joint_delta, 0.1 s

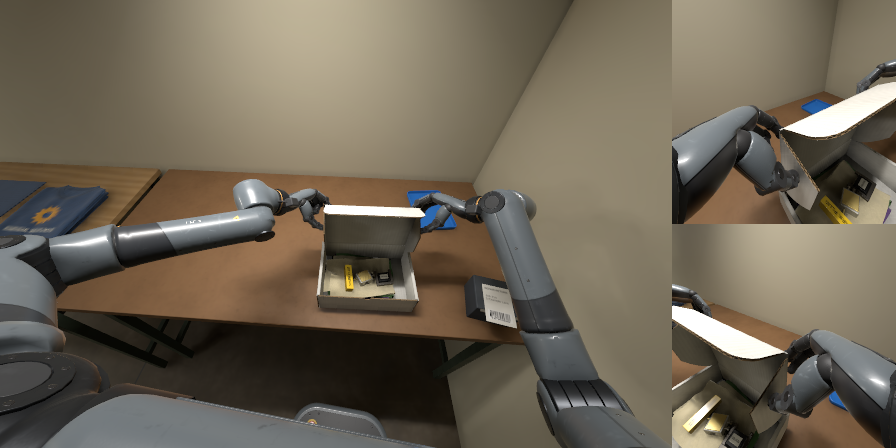R joints 20 26 -7 97 62 -69 6, 615 -150 233, -13 55 -83, 93 36 9, 42, tips 17 18 124, 26 76 125, 6 77 124, -15 77 121. L joints 39 68 -62 112 49 -24 67, 590 118 231, -2 -56 -83, -99 15 -8, 25, tips 16 -18 123, 26 -75 125, 6 -44 75, -13 -40 67. Torso joints 833. Base. Head 9 49. Camera 129 12 745, 65 10 -75, 15 -99 0

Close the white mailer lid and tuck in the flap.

R464497505536495522483499t502500499i500500500m500500500r500500500 L440488537520397496544499t502499500i500500500m500500500r500500499 B500500500
